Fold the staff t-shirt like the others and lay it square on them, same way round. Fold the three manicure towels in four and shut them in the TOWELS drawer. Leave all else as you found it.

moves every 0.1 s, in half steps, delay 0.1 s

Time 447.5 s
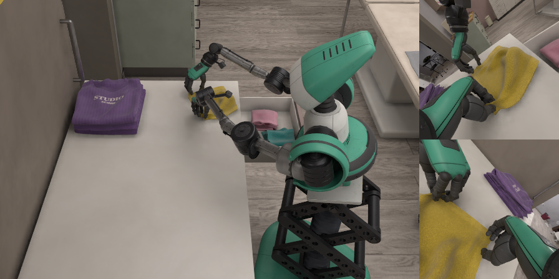C542 R487828704498600498409497458028t515528624i521573625m504568625r487565622l472568609e575792670 L498831660500600502515502401001t515462624i521448626m504444625r487453622l472451609e533777559

R497498482501512498500t500489500i500503500m500508500r500511500l501511500
R498502486500508498500t500488500i500506500m500510500r500511500l500512500
R499506490500506500500m500507500r500508500
R499510494
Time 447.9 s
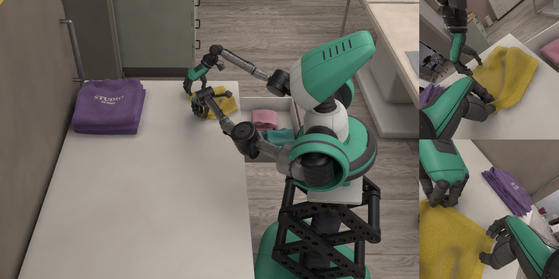C542 R487828701499600499407499464044t515517625i521577625m504577625r487576622l472579610e578796670 L498831660500600502515502401001t515462624i521448626m504444625r487453622l472451609e534777559

R500512498
hold
hold
hold
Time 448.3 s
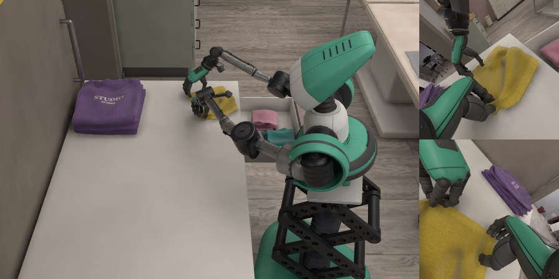C542 R487829700499600500406499465048t515515624i521579625m504578625r487579622l472581609e579797669 L498831660500600502515502401001t515462624i521448626m504444625r487453622l472451609e534777559

hold
hold
R498502500
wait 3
R500502500
R500506500
R498508500
R498508500
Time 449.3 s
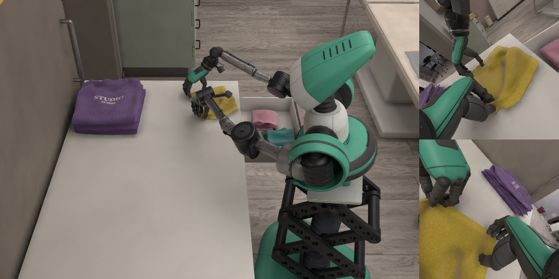C542 R487830700499600500406498465048t515515624i521578625m504578625r487579622l472581609e579797669 L498831660500600502515502401001t515462624i521448626m504444625r487453622l472451609e534777559

R500508500
R500510500 L498508500500500500500
R500510500500500498500i501500500
hold
Rt500501500
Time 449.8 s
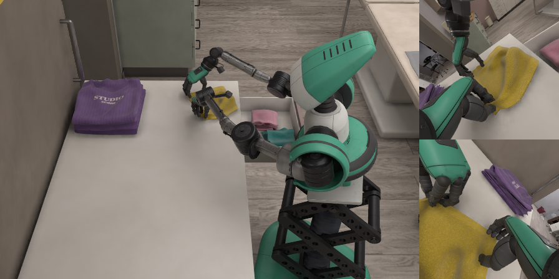C542 R487830700499600500406499465048t515515624i521578625m504578625r487579622l472581609e578797669 L498831660500600502515502401001t515462624i521448626m504444625r487453622l472451609e534777559

Rm500501501
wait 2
Rt500505500i500496500m500496500r500495500l500496500
R500508502i500495500m500495500
R502510501t500505500m500495500r500495500l500496500
Rt500505500i500496500m500495500r500494500l500496500
R505510503i500496500m500495500r500494500l500496500
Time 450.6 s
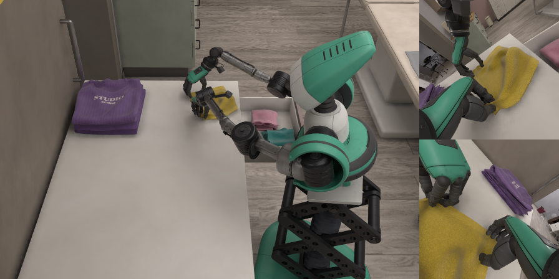C542 R487830700499600500406499465042t515517624i521575625m504574625r487574622l472577609e579797669 L498831660500600502515502401001t515462624i521448626m504444625r487453622l472451609e534778559

Rt500505500i500495500m500495500r500494500l500495500
Rt500505500i500496500m500495500r500494500l501495500
R502510501t500505500i500496500m500495500r500494500l501495500
R505510503t500506500i500495500m500495500r500494500l500495500
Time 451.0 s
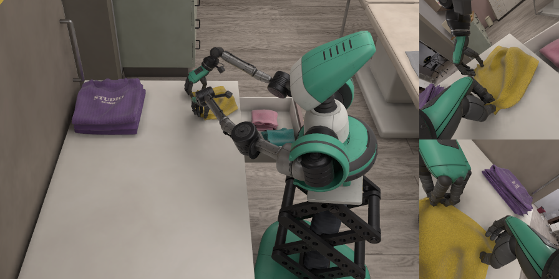C542 R488830700499600500406499465034t515521625i521570625m504568625r487566622l472571609e579797669 L498831660500600502515502401001t515462624i521448626m504444625r487453622l472451609e534778559

Rt500506500m500495500r500494500l500495500
R502512501t500506500i500495500m500495500r500494500l500495500
R502512501t500507499i500495500m500495500r500494500l500494500
R505510503t500507499i500495500m500495500r500494500l500494500
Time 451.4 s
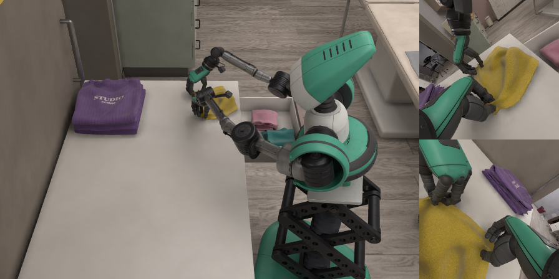C542 R488830700499600500406499465024t515525625i521565625m504562625r487559622l472565609e580798670 L498831660500600502515502401001t515462624i521448626m504444625r487453622l472451609e534778559

Rt500507499i500495500m500495500r500494500l500494500
R502510501i500495500m500495500r500494499l500494500
R503510503t500505500i500495500m500495500r500493499l500494500
R505510503t500505500i500495500m500495500l500494500
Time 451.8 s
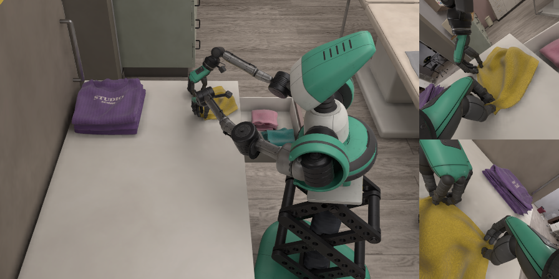C542 R489830700499600500406499465013t515530624i521559625m504557625r487552622l472557610e580798670 L498831660500600502515502401001t515462624i521448626m504444625r487453622l472451609e534778559

R505510503t500506500i500495500m500495500l500494500
Rt500506500i500494500m500494500
R503512503t500507499i500494499m500494499
R503512503t500503499i500492498m500498499
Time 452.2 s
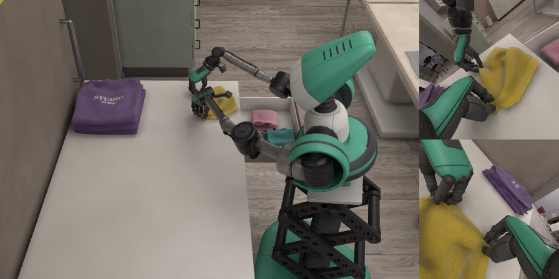C542 R489830700498600500406498465006t515533625i521554626m504553626r487547621l472550610e581798670 L498831660500600502515502401001t515462624i521448626m504444625r487453622l472451609e534778559

Rt501517494i499490496m500494497
Rt503532486i498483492m501491495
Rt506545476i497476487m501487493
R500510502
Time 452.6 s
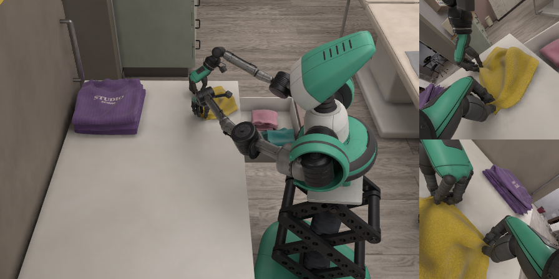C542 R490830701499600500406499465002t515534625i521552626m504551626r487547621l472549610e581798670 L498831660500600502515502401001t515462624i521448626m504444625r487453622l472451609e534778559

R500510502i497477488
hold
R500508502 L500502498
R500502502 L498492499
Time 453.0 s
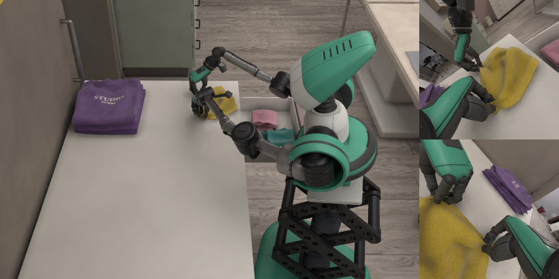C542 R490830701499600500406499465001t516535625i522551626m509552626r487547621l472549610e581798670 L498831660500600502515502401001t515462624i521448626m504444625r487453622l472451609e534778559

R502492500 L497478497
R503478497 L497460495e479476483
R504466493 L498448490e474466478
R503460489 L498446486e476466477
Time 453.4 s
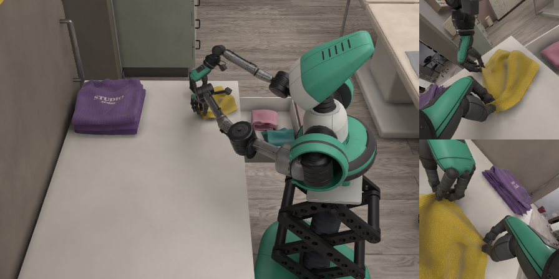C542 R490827700499600499406499465001t516535625i521551626m509552626r487547621l472549610e581798671 L497826659500600502515502401001t515462624i521448626m504444625r487453622l472451609e531775557

R503460487 L499448482e475470473
R504462483 L496450478e475470467
R503464479 L496456476e476470469
R501470479 L497466480e483476473
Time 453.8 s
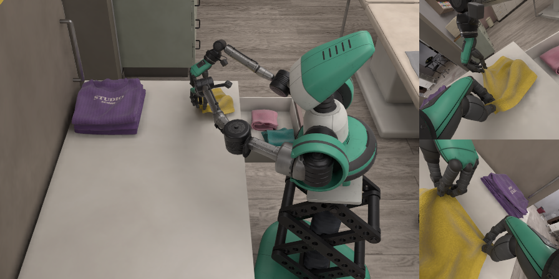C542 R491819697499600500406499465001t516535625i521551626m509552626r487547621l472549610e582797671 L497815655500600502515502401001t515462624i521448626m504444625r487453622l472451609e525769551

R502480485 L498478486
L500488494
hold
hold
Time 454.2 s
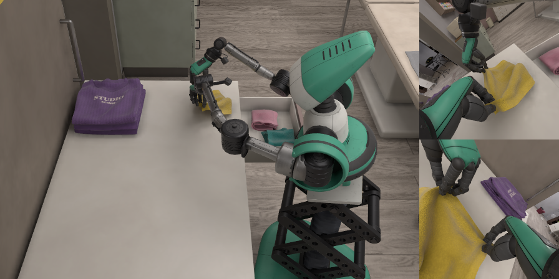C542 R491815694499600500406499465001t516535625i521551626m509552626r487547621l472549610e582797672 L496811653500600502515502401001t515462624i521448626m504444625r487453622l472451609e522765547

hold
R499486490500502502500 L499488490
R501472479499504502500 L496474478500502500500
R504458468499504502500 L495456466502504500500
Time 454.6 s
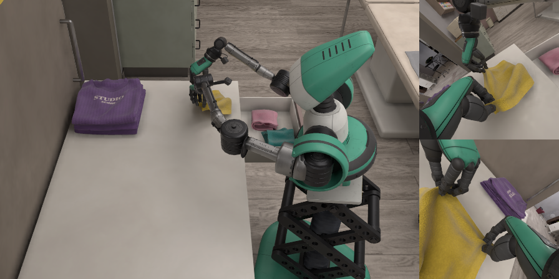C542 R491814693499600500406498466001t516535625i521551626m509552626r487547621l472549610e582797672 L496810652500600502515502401001t515462624i521448626m504444625r487453622l472451609e522765546

R504450460499506502500 L495446456502506500500e475472453
R505444453499506504500 L494442452e478468446
R506444451499506504500 L495444450500504500500e480474454
R506448451499506504500 L497448449500506500500e482480455
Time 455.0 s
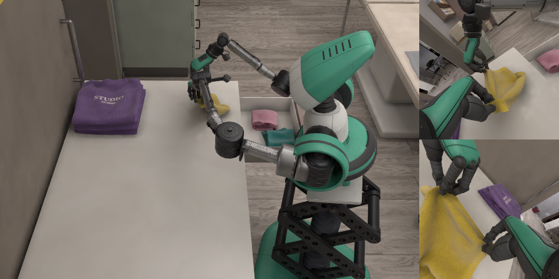C542 R492803684496600499405496470001t516536625i521551626m509552626r487547621l472549610e584798672 L495799643500600503512503401001t516462624i521448626m504444625r487453622l472451609e517760537

R506450451497508505500 L495448450500506500500e486482452
R505454449497506503500 L495454450500506500500e488484454
R507458449499506502500 L497456447500506500500
R507460449499506504500 L497460447500506500500
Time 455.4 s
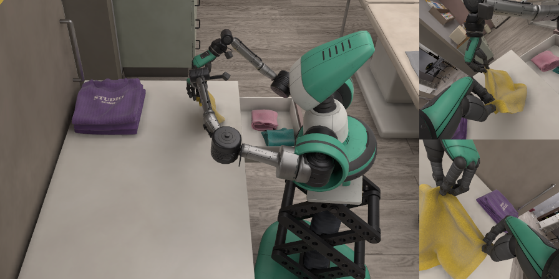C542 R493793673493600498404493475001t516536625i521551626m509552626r487547621l472549610e583798672 L494788632499600503507503400001t516462624i521448626m504444625r487453622l472451609e514756526

R507464447499506504500 L498466445
R506470445499506502500 L496470445500504500500
R508474444499508502500 L496474443500506498500
R510478444499508502500 L498480443500508498500
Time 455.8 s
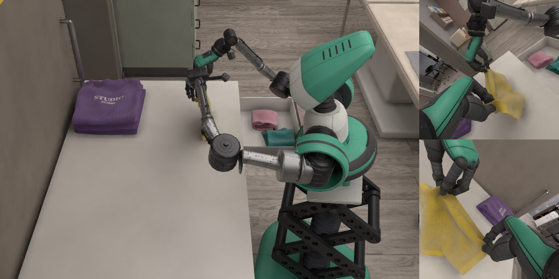C542 R494786662490600498403490479001t516536625i521551626m509553626r487547621l472549610e582799670 L493781620499600504504504400001t516462624i521448626m504444625r487453622l472451609e512754516

R510482442499508502500 L498482443500508500500e500496451
R509482440499508502500 L500482442500508500500
R509482440499508502500 L499482440500508500500t505459477
R511482439500510502500 L499486438500508498500
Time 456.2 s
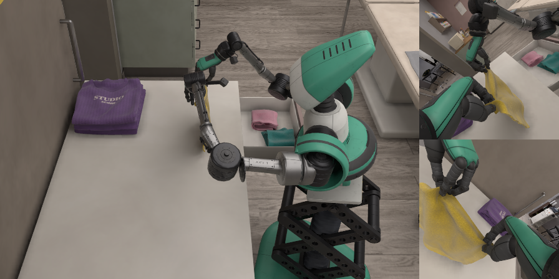C542 R496782649488599498402488486001t516536625i521551626m509553627r487547621l472549610e580799668 L493777608500600504498504400001t516462624i521448626m504444625r487453622l472451609e512754505

R511482437500510502500 L499484438500508498500
R510484435499508502500 L499486438498510500500
R512484435499508502500e480490495 L500486436498510500500
R514486434500508502500e482480503 L500486436500508500500e510498450
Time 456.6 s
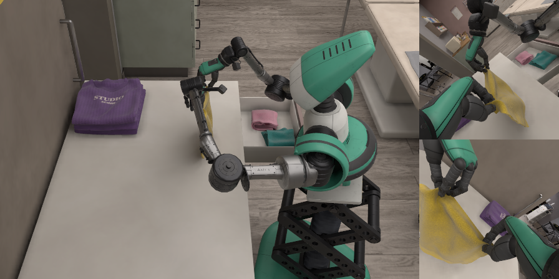C542 R498779636486599499401486493001t516536625i521551626m509553627r487547621l472549610e576799666 L492774594500600504491504400001t516462624i521447626m504444625r487453622l472451609e512755495

R514486434500510502500e483472506 L502488435500508500500
R513486431499508502500e481464507 L502488434500508500500
R515488430499508502500e480458509 L503490431498508499500
R515492430500508502500e477456506 L503492431498508499500
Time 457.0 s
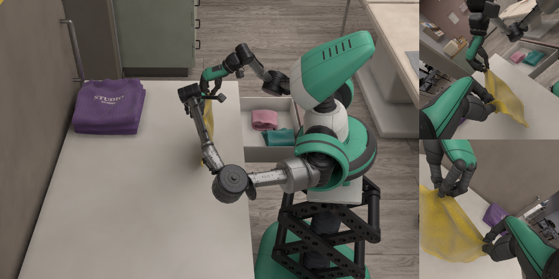C542 R501777621485599500401485499001t515536625i521551626m509553627r487547621l472549610e572794667 L493772580500600504486504401001t516462624i521447626m504444625r487453622l472451609e515756484

R515492428500508502500e471452499 L501492432500508500500
R516492426499508502500e467450494 L503494431500508500500
R517494428499508502500e466450490 L503496431500508498500
R514496443499508502500e472456489 L502498444498508500500
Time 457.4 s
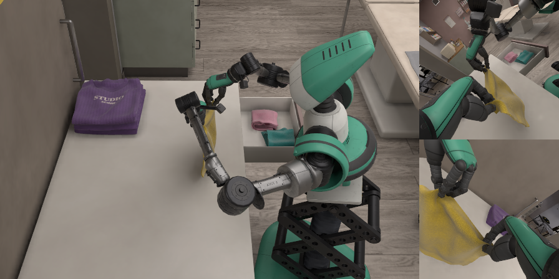C542 R504776606483599501402483506001t515536625i521551626m509553627r487547621l472549610e566784667 L493771566501600504480504402001t516462624i521447626m504444625r487453622l472451609e519757474

R510498458e482464492 L502498460498506500500
R505500478500502500500e488478495 L501500479
hold
L500500500
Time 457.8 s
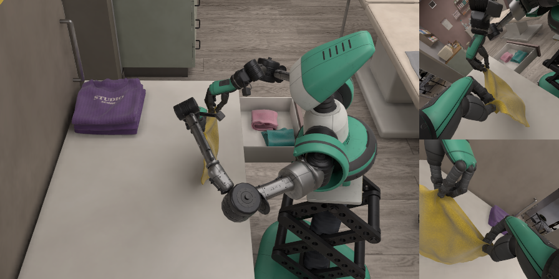C542 R506775599482598502402482510001t515536625i521551626m509553627r487547621l472549610e561776665 L493770558501600504477504403001t516462624i521447626m504444625r487453622l472451609e523758469

hold
hold
hold
R502498500
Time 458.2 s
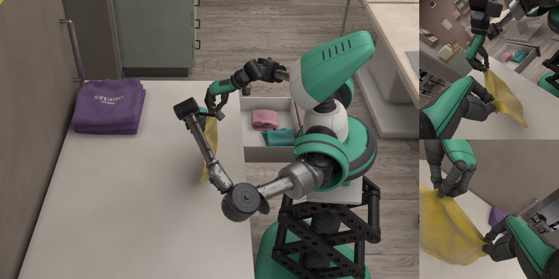C542 R506775599482598502402482509001t515536625i521551626m509553627r487547621l472549610e561776665 L493770558501600504477504403001t516462624i521447626m504444625r487453622l472451609e523758469

hold
hold
hold
hold
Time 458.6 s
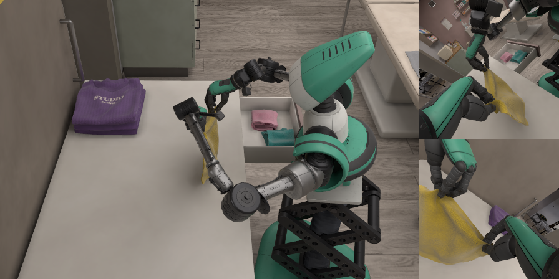C542 R506775599482598502402482509001t515536625i521551626m509553627r487547621l472549610e561776665 L493770558501600503477504403001t516462624i521447626m504444625r487453622l472451609e523758469

hold
hold
hold
hold
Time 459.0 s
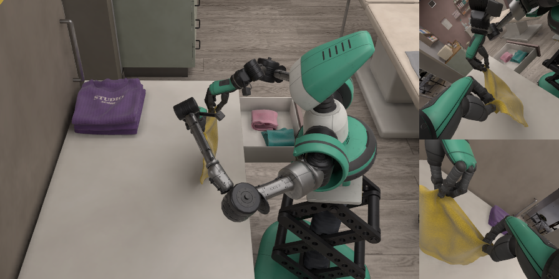C542 R506775599482598502402482509001t515536625i521551626m509553627r487547621l472549610e561776665 L493770558501600503477504403001t516462624i521447626m504444625r487453622l472451609e523758469

hold
R498510500e508494508 L498512500
R495526503e517490518 L494524501
R491540504e519502518 L489538505
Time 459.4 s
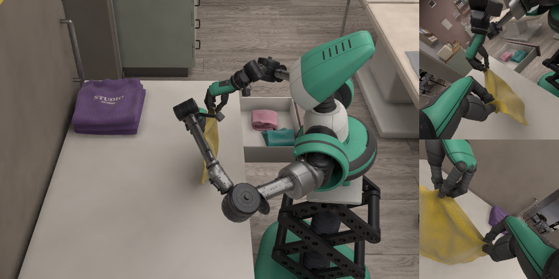C542 R506777599482598502402482509001t515536625i521551626m509553627r487547621l472549610e562775665 L493772558501600503477503403001t516462624i521447626m504444625r487453622l472451609e523758468

R485550506 L485548506
R479550507 L479552505500500502500
R477548508 L473550507501500504500
R473542509 L469546508501500504500
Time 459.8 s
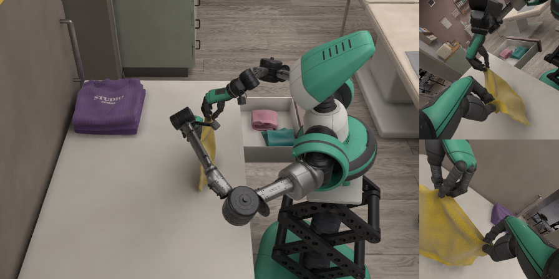C542 R502787600483598502402483509001t515536625i521551626m509553627r487547621l472549610e565778668 L489782560500600504477504403001t516462624i521447626m504444625r487453622l472451609e523762468

R470540510 L465542509501500506500
R468538510500500498500 L464540511501500506500
R467538508 L461542510501500504500
R467536508 L461542510501500504500
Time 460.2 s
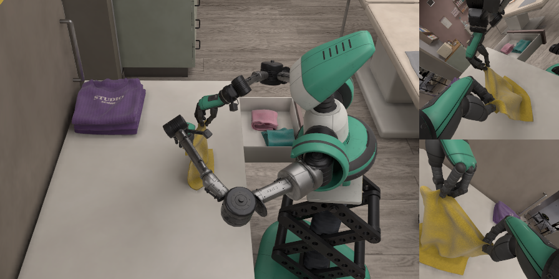C542 R495796602484599502402484510001t515536625i521551626m509553627r487547621l472549610e567782668 L482792562497600505476504403001t516462624i521447626m504444625r487453622l472451609e521766471

R467536508500500498500 L461540510501500506500
R466534511 L461538510501500506500
R466534511500500498500 L461540510501500504500
R466536511500500498500 L461540510501500504500e491508521
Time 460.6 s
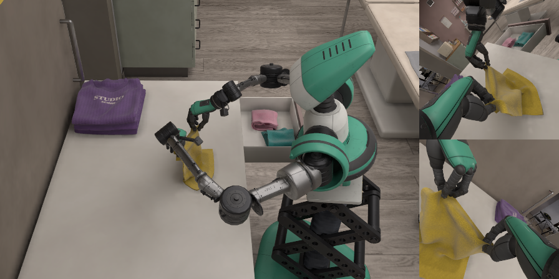C542 R488803604485599501402485509001t515536625i521551626m509553627r487547621l472549610e567785667 L473800564494600506476504403001t516462624i521447626m504444625r487453622l472451609e519769475

R465536509501500498500 L461540510501500506500
R465536509501500496500 L461540510
R465536509 L461540510501498504500
R466536511499500496500 L461540510
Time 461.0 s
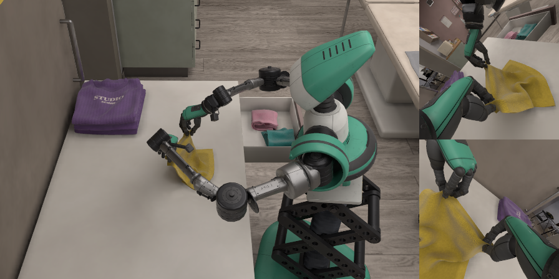C542 R480811606488599501401488509001t515536625i521551626m509553627r487547621l472549610e566787665 L464809567492599507476505403001t516462624i521447626m504444625r487453622l472451609e517772480

R466536511499500496500 L461540510499500504500
R463534509499500496500 L461538510
R463532509 L462538512501500504500
R461530510501500496500 L457536511
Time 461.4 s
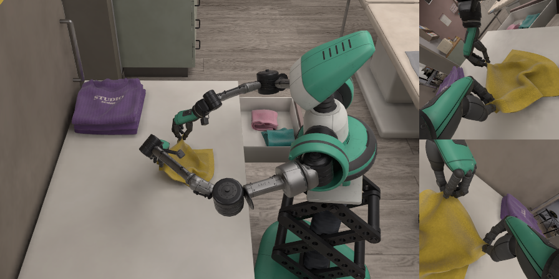C542 R472819608491600500401491509001t515536625i521551625m509553627r487547621l472549610e564789662 L456818569490599507476504403001t516462624i521447626m504444625r487453622l472451609e515775488

R459530510501500496500 L455534511
R457526511499500496500 L456532513
R460526512499502496500 L458532513
R466518511501502496500 L465526509
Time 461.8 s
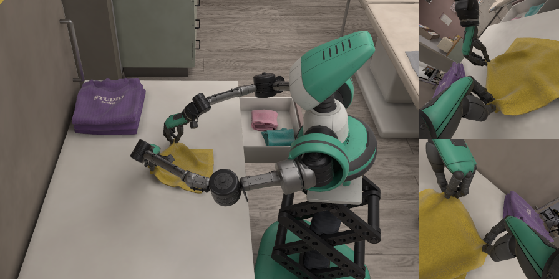C542 R464825611495600500401495509001t515536625i521551625m509553627r487547621l472549610e560790657 L446825572490599507476505403001t516462624i521447626m504444625r487453622l472451609e513777500

R475512506 L475518506
R488506503500500498500 L486508503
R498502500
hold
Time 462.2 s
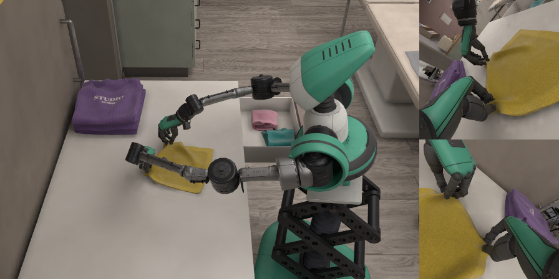C542 R459828612497600500401497510001t515536625i521551625m509553627r487547621l472549610e557790653 L442829573489599507476505403001t516462624i521447626m504444625r487453622l472451609e512776512

R500498500500500502500
hold
hold
hold
R498500500 L500500498
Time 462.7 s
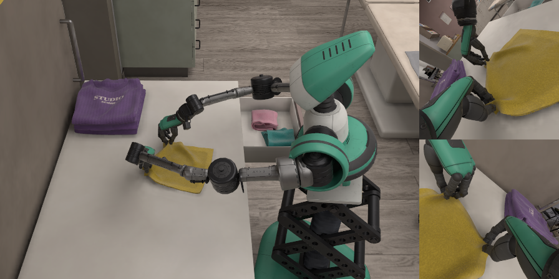C542 R459828612496600500401496510001t515536625i521551625m509553627r487547621l472549610e557790653 L442829573489599507476504403001t516462624i521447626m504444625r487453622l472451609e512776512

R494500501 L500502498502498501500
R490500502 L498504500
R488502503 L498506500502498501500
R488502503500498500500 L498506500503498503500
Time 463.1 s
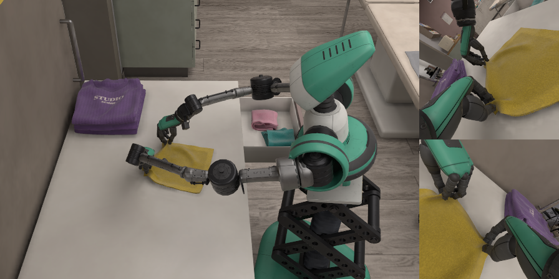C542 R457828612496600500401496510001t515536625i521551625m509553627r487547621l472549610e557790653 L441830573488599508477505403001t516462624i521447626m504444625r487453622l472451609e512777511

R488502503 L498506500505498503500
R490500501 L498504499
R492500502 L498504499502498501500
hold
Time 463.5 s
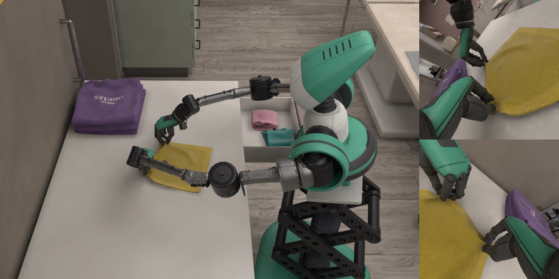C542 R455829613497600500400497509001t515536625i521551625m509553627r487547621l472549610e555789651 L441831573487599511478508403001t516462624i521447626m504444625r487453622l472451609e513778509

L500502500
R500500500
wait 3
Lt504464481i497523489m501508496r500498500l500497501
L498502499500498500500t501484493i499505497m500497499r500492500l498489502
L495502497t499510499i499485499m500486500r499474502l499478501
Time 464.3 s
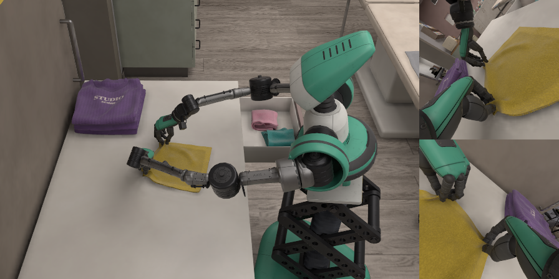C542 R455829613496600500400496509001t515536625i521551625m509553627r487547621l472549610e555789651 L440831573486598511479508403001t516462624i522447626m504444625r487452622l472451609e513778509

L495502495500496500500t499520500i499479499m500483500r500475500l500477500
L495500495500496502500t500524501i499479498m500483500l501486499
L494498493t500515501i500488500m500491501r501493498l501491499
L495498495502496501500t500507500i500497500m500497500l501495499
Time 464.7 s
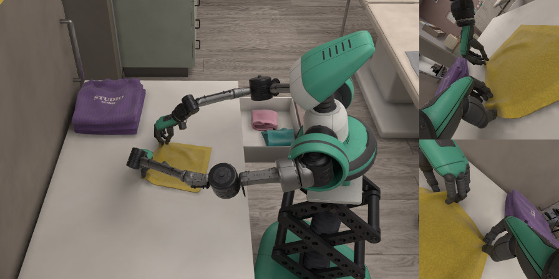C542 R455829613496600500400496509001t515536625i521551625m509553627r487547621l472549610e555789651 L439831572486598511481508402035t515477624i521428625m504427625r487427622l471427610e513778508

L495500495t500503500m500501500
L494502493500496500500l501499500
L494500493500496500500
L495500495
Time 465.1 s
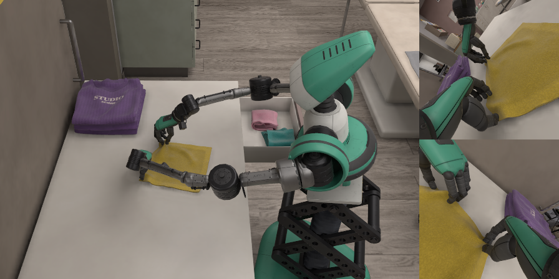C542 R455829613496600500400496509001t515536625i521551625m509553627r487547621l472549610e555789651 L438831571485598511484509402044t515483624i521424625m504424625r488424621l472422609e513779508

L495500495502498500500
L495500495502496501500t500501501
L495502495t500500501
L495502495500498500500
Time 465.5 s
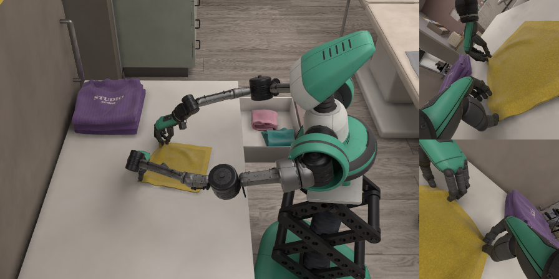C542 R455829613496600500400496509001t515536625i521551625m509553627r487547621l472549610e555789651 L437831570485598512486509401044t515483624i521424625m504424625r488424621l473422609e513779507

L495502497500498500500
L498502499t500501500
hold
hold
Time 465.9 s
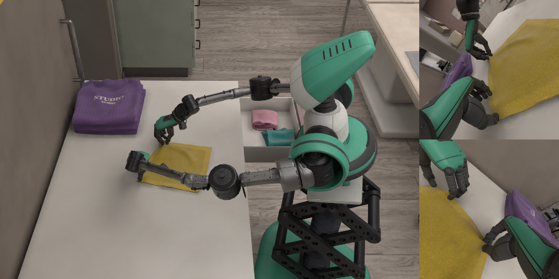C542 R455829613496600500400496509001t515536625i521551625m509553627r487547621l472549610e555789651 L436831570484598511487509401042t515482625i521424625m504424625r488424621l473422609e513779507

R500500502 L501490498500498500500t500503500i500498500m500498500r500498500l500498500
R499500504 L501480496501494498500t500504500e498490478
L503474495501488496500t500503500
R501498504 L504472493500484494500t500501500
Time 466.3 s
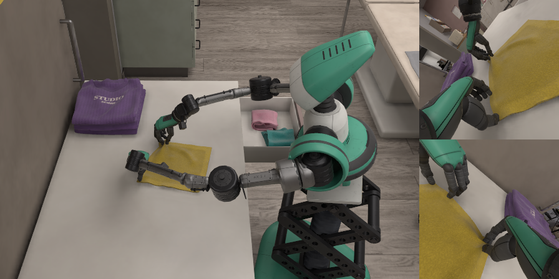C542 R455829613496600500400496509001t515536625i521551625m509553627r487547621l472549610e555789651 L436829569484598511490510401046t515484625i521423625m504423625r488423621l473421609e513778505

L504478493500476494500t500499500
L505486495500470492500
R500500502 L507492494500468492500
L507492494500466492500
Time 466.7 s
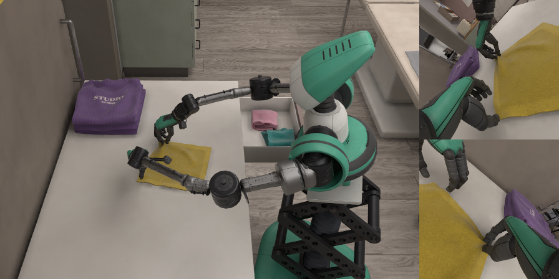C542 R455829614496600500400496509001t515536625i521551625m509553627r487547621l472549610e556789651 L437825567488599509507510401047t515484625i521423625m504423625r487423621l473420609e513777497

L504494493499466490500
L505494495498468490500
L505494495498468490500
R500500502 L505496495500466492500e503482479
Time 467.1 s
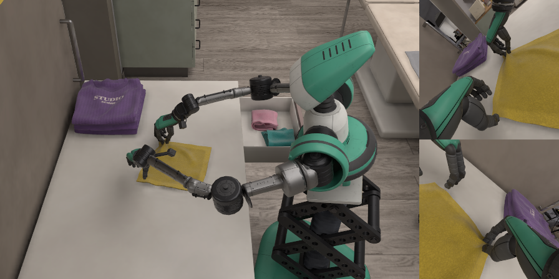C542 R455829614496600500400496509001t515536625i521551625m509553627r487547621l472549610e556789651 L438824566493600505532507405046t515484625i521423625m504423625r487423621l473420609e514775490

L505498495500466492500
R502498501 L507498496499466494500
R502500501 L508502498499466496500
L508504498500466498500
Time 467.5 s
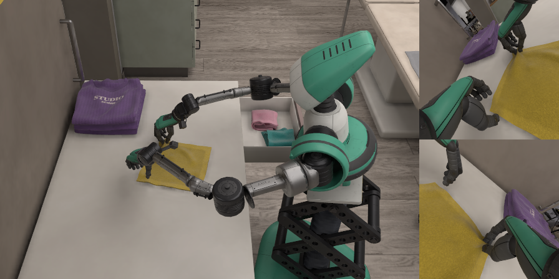C542 R455829615496600500400496509001t515536625i521551625m509553627r487547621l472549610e556789652 L440824565497600503555504416046t515484625i521423625m504423625r487423621l473420609e515772486

L508508498500466498500
L508512498500466498500
R500498502 L508512498500464498500
L507514496500466498500
